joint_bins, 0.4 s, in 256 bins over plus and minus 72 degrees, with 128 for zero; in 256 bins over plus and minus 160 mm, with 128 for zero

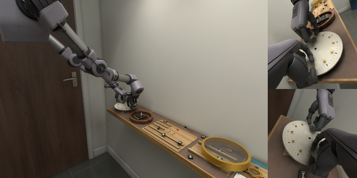R joints 35 -9 37 34 -58 -76, 564 -66 18, 0 6 -100, 40 91 5, 6, tips 15 31 108, 22 61 109, 5 43 74, -11 40 66, -27 37 59. L joints 37 -10 34 34 -57 -77, 567 55 19, 0 -6 -100, -39 92 -5, 5, tips 15 -32 108, 22 -61 109, 5 -43 74, -11 -40 66, -27 -37 60. Torso joints 661. Base. Camera -79 -883 466, 61 74 -28, 77 -64 0

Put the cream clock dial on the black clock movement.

128 128 127 128 129 127 15 128 128 128 128 128 128 128 128 128 128 128 128 128 128 128 129 128 127 128 129 127 14 128 128 128 128 128 128 128 128 128 128 128 128 128 128 128 128 128 128 128
